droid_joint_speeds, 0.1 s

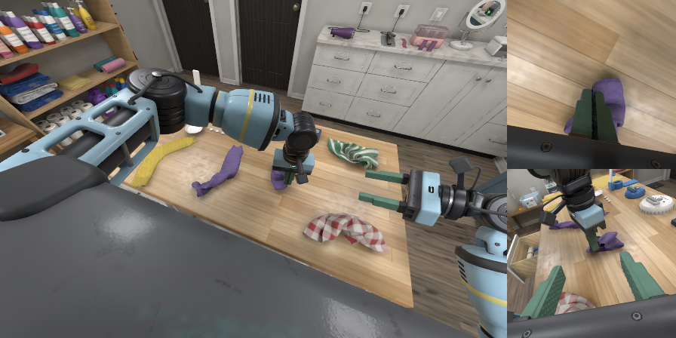R joints 37 28 -7 110 -88 79 -48, 464 -143 1017, 17 92 -34, 98 -18 -2, 68. L joints 105 16 -106 87 88 -74 83, 492 48 895, 1 0 -100, -21 98 0, 3. Torso joints 472. Base. Head 22 52. Camera 139 28 1385, 57 23 -79, 38 -93 0

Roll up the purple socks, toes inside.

[0.02, 0.01, 0.01, 0.02, 0.00, 0.01, 0.02, 0.38, 0.18, 0.01, -0.08, 0.07, 0.14, 0.03, 0.02, 0.99, -0.007, 0.000, 0.000, 0.00, 0.00, 0.00]
